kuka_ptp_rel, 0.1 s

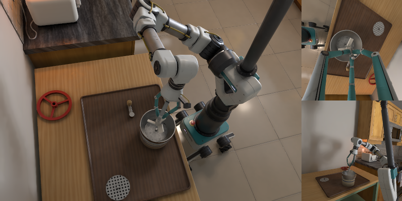R joints 133 31 -85 104 -72 93 -81, 496 5 234, 23 11 -97, 91 -39 17, 8, tips 0 -12 199, 7 4 199, -9 6 199. Torso joints 180. Camera 817 302 1163, -30 -36 -88, -87 48 11

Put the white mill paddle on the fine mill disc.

PTP_REL {A1 -0.05, A2 0.03, A3 -0.02, A4 -0.02, A5 -0.04, A6 -0.01, A7 -0.06}
GRIP(0.0)
